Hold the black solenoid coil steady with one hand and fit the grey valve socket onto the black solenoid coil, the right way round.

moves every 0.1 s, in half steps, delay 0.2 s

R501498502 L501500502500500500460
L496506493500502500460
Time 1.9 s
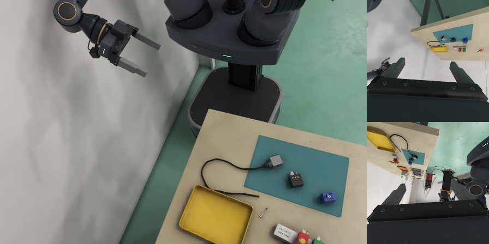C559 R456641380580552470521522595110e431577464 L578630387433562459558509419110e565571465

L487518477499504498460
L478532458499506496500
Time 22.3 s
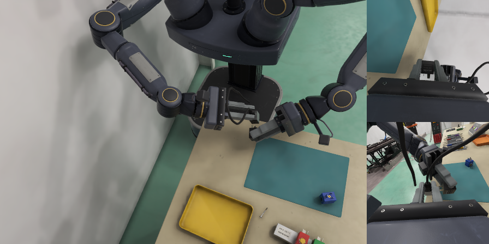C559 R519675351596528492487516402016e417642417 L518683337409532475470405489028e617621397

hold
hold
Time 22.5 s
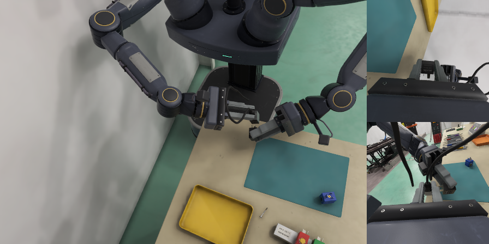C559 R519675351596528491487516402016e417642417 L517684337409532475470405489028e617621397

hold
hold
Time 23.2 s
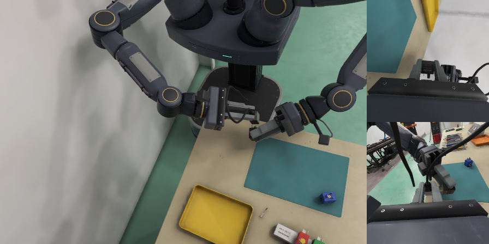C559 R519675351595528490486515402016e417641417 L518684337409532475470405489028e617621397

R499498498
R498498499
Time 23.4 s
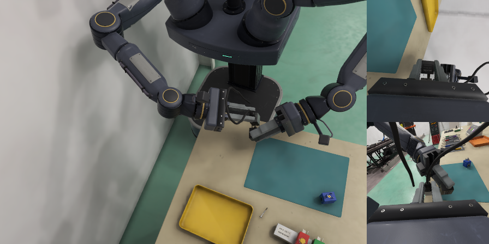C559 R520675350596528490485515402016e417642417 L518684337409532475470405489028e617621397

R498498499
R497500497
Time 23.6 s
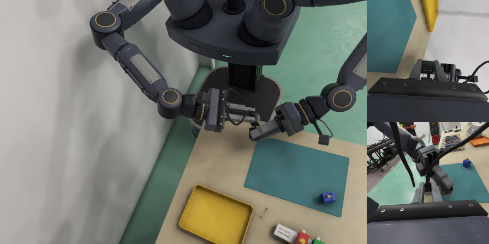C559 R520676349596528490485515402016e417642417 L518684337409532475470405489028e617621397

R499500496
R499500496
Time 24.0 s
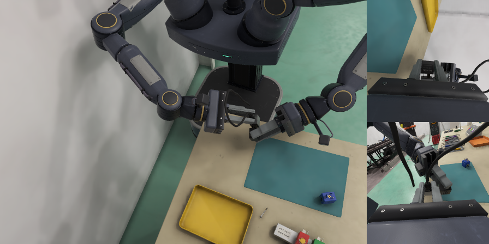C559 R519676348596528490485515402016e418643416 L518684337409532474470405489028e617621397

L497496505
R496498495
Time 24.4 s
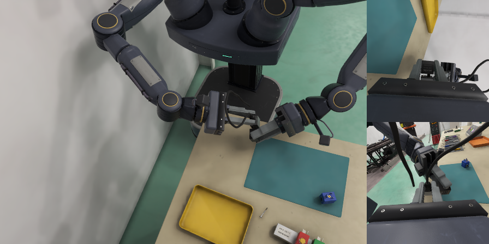C559 R519676347596528490486515402016e419643416 L518684336409532474470405489028e617621397

R498500492494504502500 L498496509
R497500488490506503500 L499496511
R496500487484506502500 L497496513
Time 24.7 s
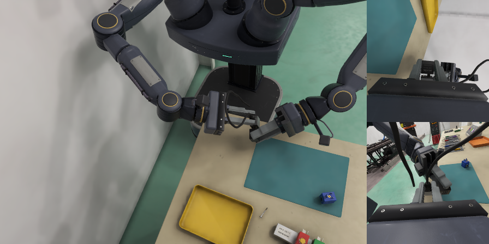C559 R519676347596528490486515402016e419643416 L518684336409532474470405489028e617621397

R494500485480508503500 L497496518
R493502483478510504500
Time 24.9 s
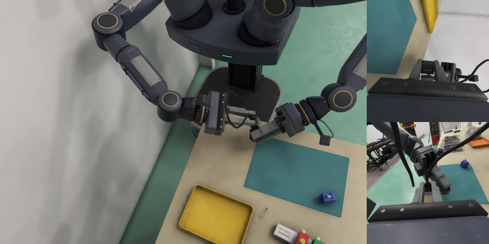C559 R519676347595528489485512402016e419643416 L518684336409532474470405489028e617621397

R492502479478512504500 L495494520
R492502477480512503500 L496494522
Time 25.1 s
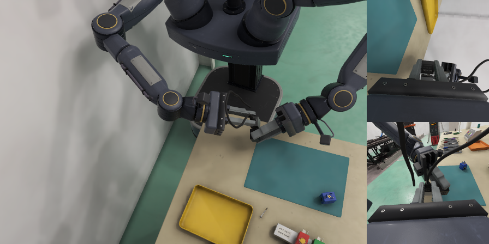C559 R520676347595528487485507401016e418643416 L518684336409532473470405489028e618621398

R492502477481512505500 L494492524
R492504477481514505500 L492490525
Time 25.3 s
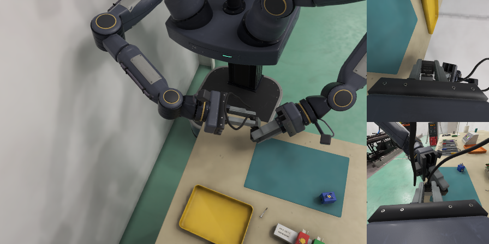C559 R520676346595528484483501401017e417644417 L518684336409532472470405489028e618621398

R489504474481514505500 L491490527
R489504474483514505500
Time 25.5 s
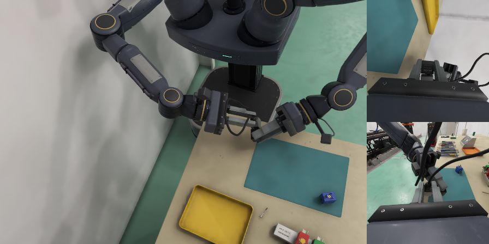C559 R520676346594528482483496402018e417644417 L519684336410533472469405489028e618621398

R491504474485514504500
R491504474487512504500 L491490527
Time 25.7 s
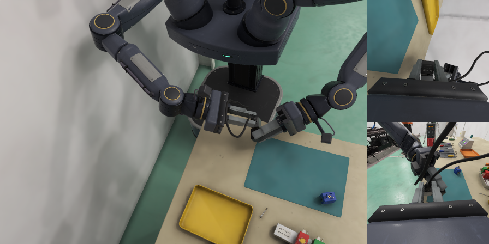C559 R519676346594528480482491402018e416644418 L519684336410533471469406489028e618621398

R491504474488512503500
hold
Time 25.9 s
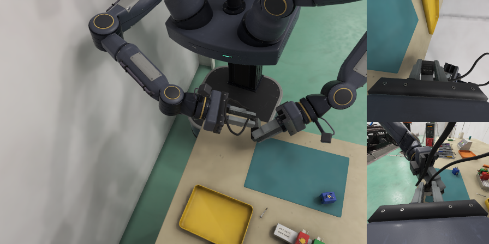C559 R519676345594528478481488403018e415645418 L519684336410533471469406488028e618621398

hold
R491504482506508500500 L490492524
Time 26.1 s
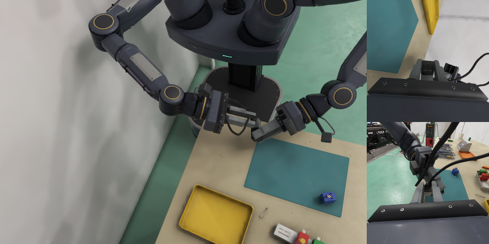C559 R519676345594527478481487403018e415645418 L519684336410533471469406488028e618621399

R492502488520504498500 L489492520
R496502493524502497500 L491492513
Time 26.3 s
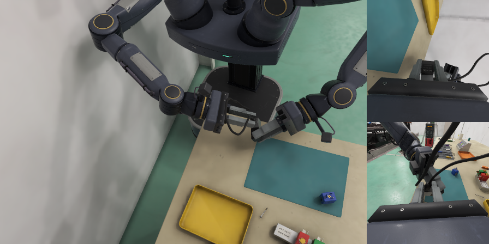C559 R519676345594527478481487403018e415645418 L519684336410533471469406488028e618621399

R498500499522500496500 L493494510
R499500504518498497500 L494494508
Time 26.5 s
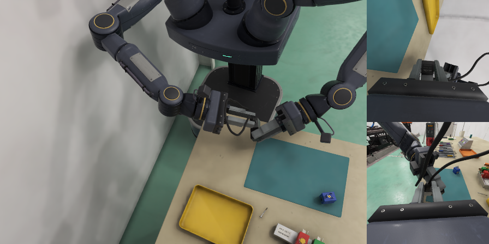C559 R519676346594528481481495402018e416644417 L518684337410533472469406488028e618620398

R501500510516498498500 L495496505
R501498512512498499500 L497496503
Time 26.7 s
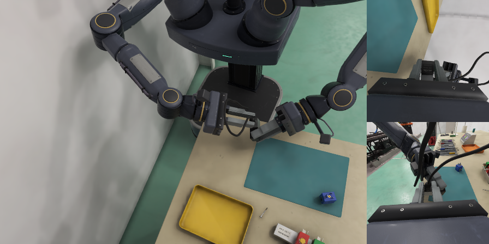C559 R519676346595528484482503402017e417643417 L518684337409532474470405488028e617620398

R501498512508498498500
R503498512
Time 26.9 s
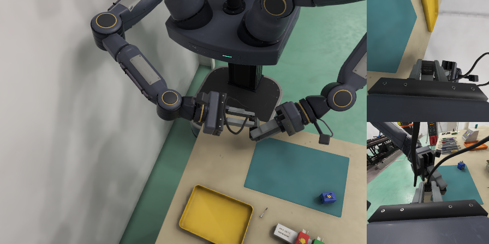C559 R519676346595528486483509402016e418643417 L518684337409532475470405489028e617620397

R503500510 L499498498
R503500503498498501500
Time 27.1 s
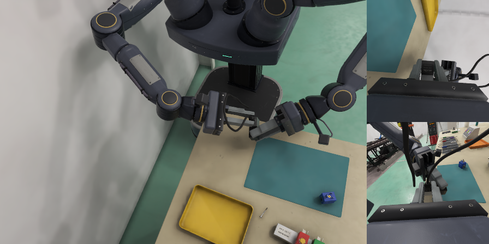C559 R519676347595528487483512402016e418643417 L517684337408531475470405489028e617620397

R502500499496498501500
R500500500496500501500
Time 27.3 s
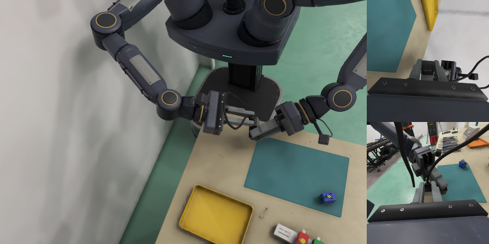C559 R519676347595528487483512402016e418643417 L518684337408532475470405489028e617620397

hold
R501500502498500501500
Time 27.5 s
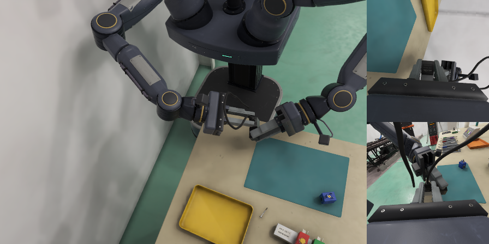C559 R519676346595528487483511402016e418643416 L518684337408532475470405489028e617621397

hold
hold
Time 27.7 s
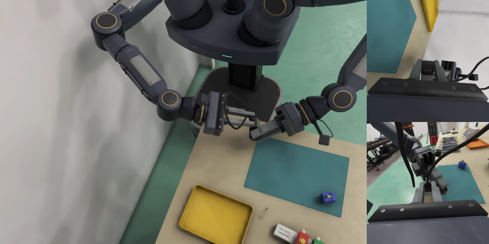C559 R519676346595528487483511402016e418643416 L518684337409532475470405490028e617621397

R501500504498500501510
R499500504498500501508
hold
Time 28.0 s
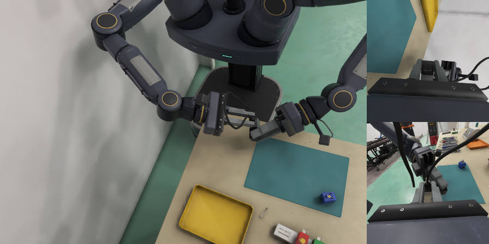C559 R519676346595528487483510402016e418643416 L518684337409532475470405490028e617621397

R501498502
R499496502
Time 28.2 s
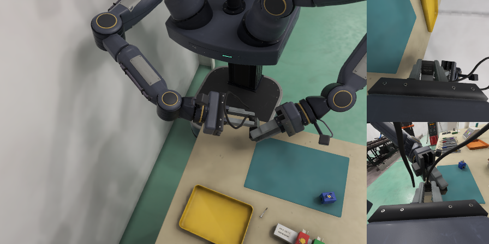C559 R519676346595528487483510402021e418643416 L518684337409531475470405490028e617621397

R485492504
R467488507
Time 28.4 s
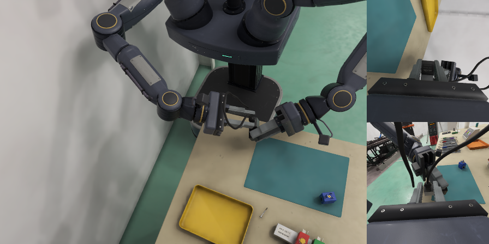C559 R519676346595528487483510402024e418643416 L517684337409532475470405489028e617621397

R451482510505500503500
R443478512512498505500
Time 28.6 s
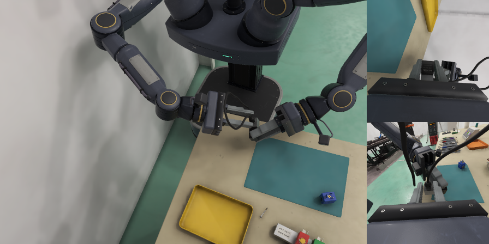C559 R517675346595528487483510402024e417643417 L518684337409532475470405489028e617620397

R446478515519496507500 L503500497500500492500
R450480516525496510500 L508502492498500484500
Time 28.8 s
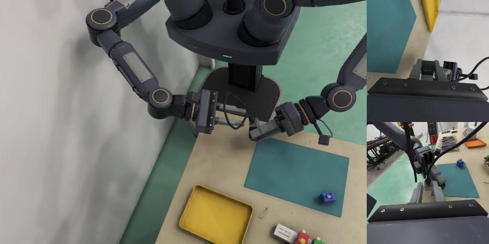C559 R511673347595530487483512402024e415641419 L517684337409532475470405489028e617620397

R455482517530494510500 L513504486496500478500
R459482516530494510500 L516506483495500474500
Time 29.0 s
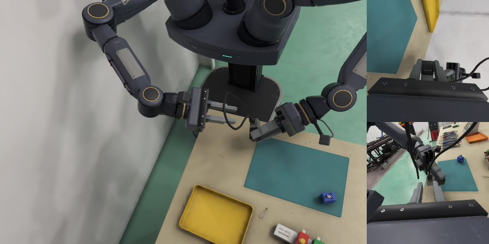C559 R506671349594533491484519403024e413637421 L518684336410535475467406489028e616619397

R461484515530494512500 L519506478493502469500
R461486517530494512500 L521506478492502465500
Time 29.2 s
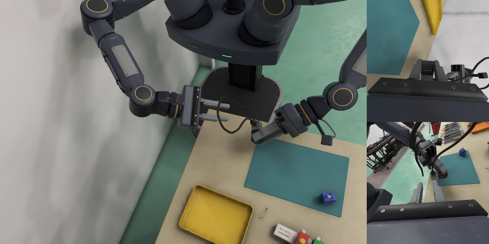C559 R501670350593537497485530406024e413633422 L520685334413542474459409491028e614614396

R467486515527496509500 L523506477494500464500
R470486512523496508500 L525506477494500464500
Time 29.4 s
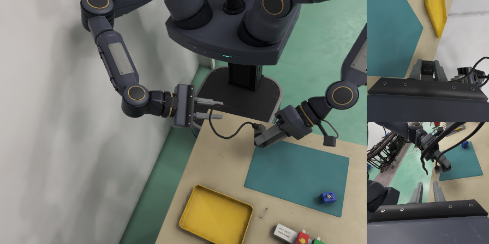C559 R497668352591541503485540409024e415630422 L522686331418551474448415494028e609608396

R476488511517496508500 L524506475492500465500
R482492509514498506500 L524504475492500463500
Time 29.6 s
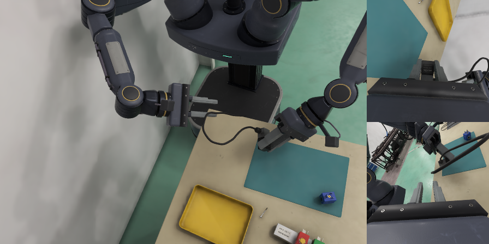C559 R493667353590544509485548414024e416628421 L524687329426561472438422495028e603602395

R490494507 L525504477494500462500
L526504474494500464500
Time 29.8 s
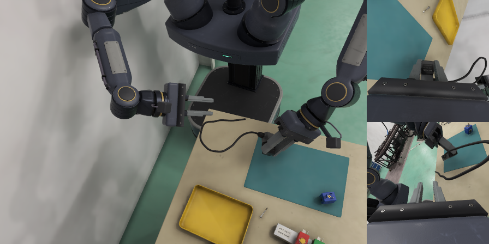C559 R491666354588546513485553416024e417626421 L527688326434569471428431498028e597597395

L526504474494500464500
L525502477492500465500
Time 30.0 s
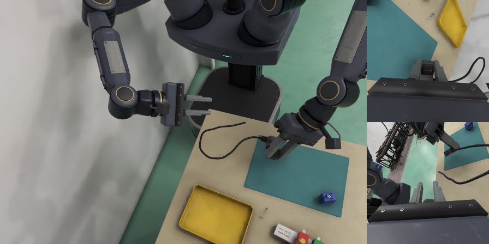C559 R490665354588546514484555418024e418626421 L530688323445577469419441499028e591592394

L525502477492500463500
L527502476494500464500
